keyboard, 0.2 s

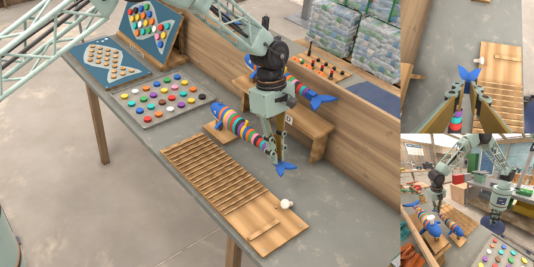R 247 913 1004, 14 97 -22, -81 -1 -58, 14. Base. Camera 1027, 0 63 77, 100 0 0

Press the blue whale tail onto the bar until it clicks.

> d5 r4 w13 x14
